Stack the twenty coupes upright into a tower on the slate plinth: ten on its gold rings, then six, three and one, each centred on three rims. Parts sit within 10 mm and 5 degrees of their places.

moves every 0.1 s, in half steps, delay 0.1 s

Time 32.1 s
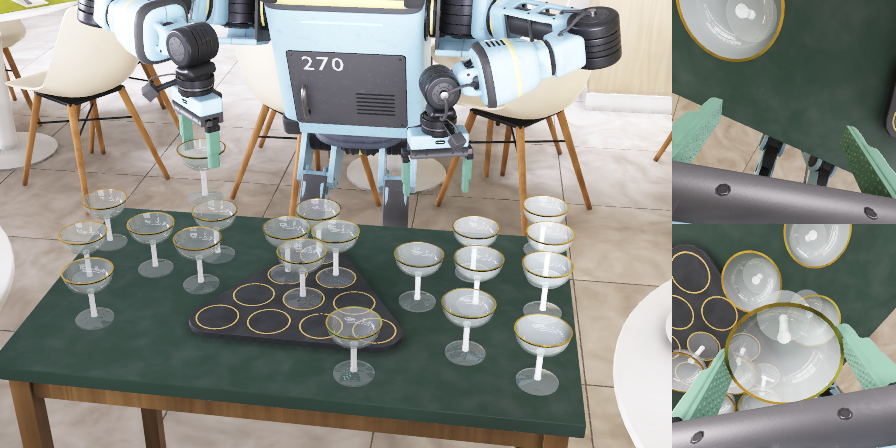C528 R437678645500600500442500582091e384618704 L551703660500600500401500489106e621629675

R567518419500512500500 L608508509500488500500e576508589
R563530420498512500500 L606508509500486500500e569514594
R556546425498514500500 L606508507500486500500
R543566439498514500500 L606508507500486500500
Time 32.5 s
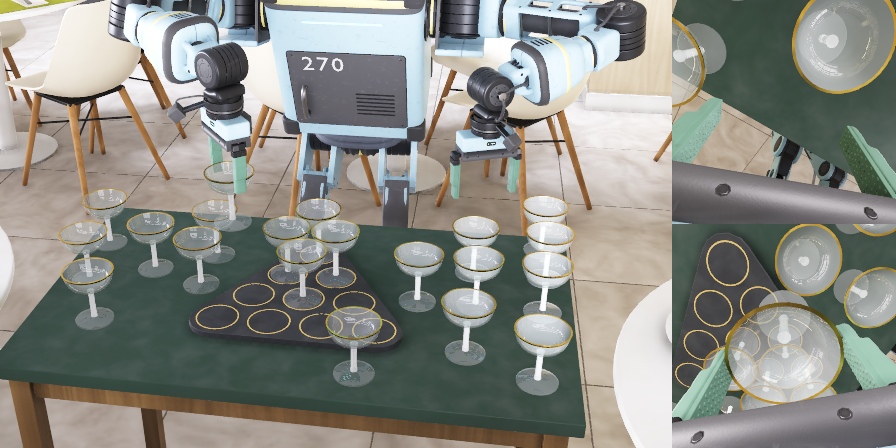C528 R452683627500600501451499587091e402620688 L575705662499600500402499479106e639632695

R530582455498514500500 L604508508500486498500
R515590472498514500500 L596508507500486498500
R503588484498512500500 L582508505500488500500
R497570495500510500500e511530496 L560506505500490500500
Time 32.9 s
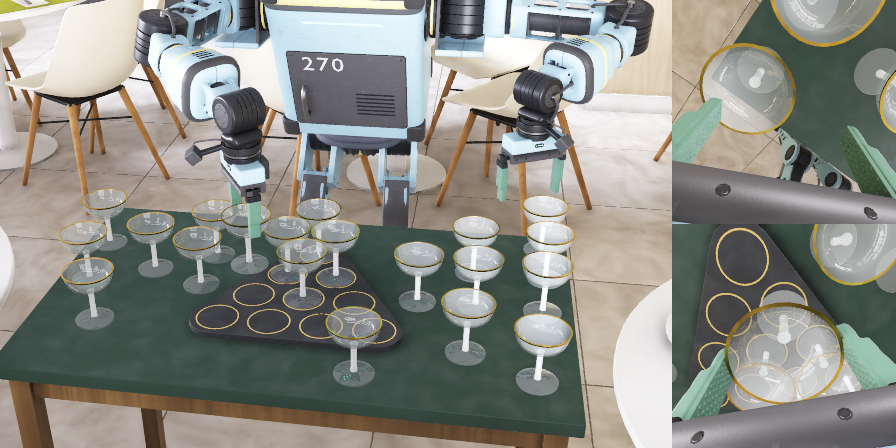C528 R458701618500600500461500592091e415631681 L597707663500600500405500469106e648636716

R496546501500506502500 L536502502500492498500
R496520501 L518500501
hold
L500500500500500500500
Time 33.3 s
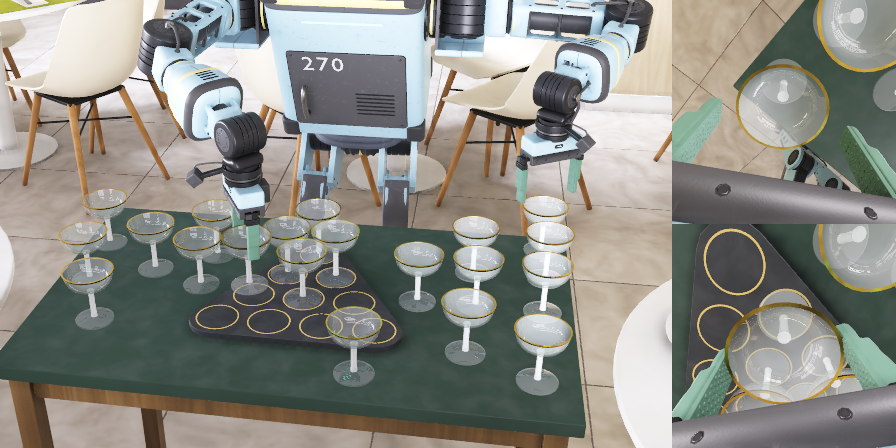C528 R457709618500600500464500593091e417635680 L604707664500600500407500464106e650637723

hold
R502502500 L500504500
R506510501 L500518500
R508518503 L502532500
R508524503 L502540498
